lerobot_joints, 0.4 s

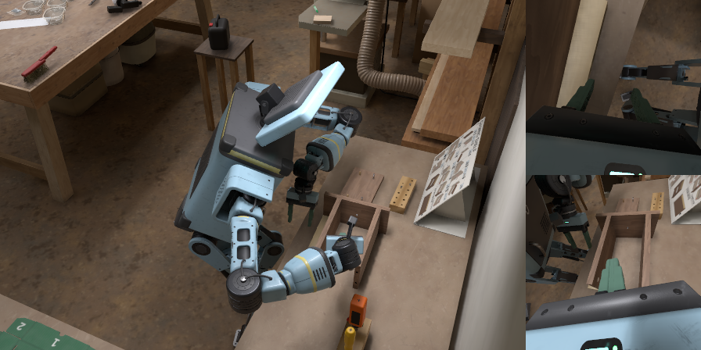R joints 91 90 -63 122 140 -65 109, 370 -275 1012, -1 82 -57, 100 2 0, 0. L joints 107 8 -100 132 66 -69 -156, 221 -74 857, -8 -36 -93, -97 23 0, 66. Torso joints 400. Base. Camera 288 -1390 2312, -11 73 -68, 99 10 -5
{"right_j1.pos": 90.7, "right_j2.pos": 89.7, "right_j3.pos": -63.3, "right_j4.pos": 122.2, "right_j5.pos": 140.3, "right_j6.pos": -64.6, "right_j7.pos": 109.5, "right_grip.pos": 0, "left_j1.pos": 106.6, "left_j2.pos": 7.7, "left_j3.pos": -100.0, "left_j4.pos": 132.1, "left_j5.pos": 65.9, "left_j6.pos": -68.9, "left_j7.pos": -156.3, "left_grip.pos": 60, "t1.pos": 400.3, "forward.pos": 0.0, "left.pos": 0.0, "turn_left.pos": 0.0}

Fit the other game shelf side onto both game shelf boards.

{"right_j1.pos": 90.7, "right_j2.pos": 89.6, "right_j3.pos": -63.3, "right_j4.pos": 122.3, "right_j5.pos": 140.3, "right_j6.pos": -64.6, "right_j7.pos": 109.6, "right_grip.pos": 0, "left_j1.pos": 106.6, "left_j2.pos": 7.8, "left_j3.pos": -100.0, "left_j4.pos": 132.2, "left_j5.pos": 65.8, "left_j6.pos": -68.9, "left_j7.pos": -156.3, "left_grip.pos": 60, "t1.pos": 400.3, "forward.pos": -3.4, "left.pos": 15.4, "turn_left.pos": 11.0}
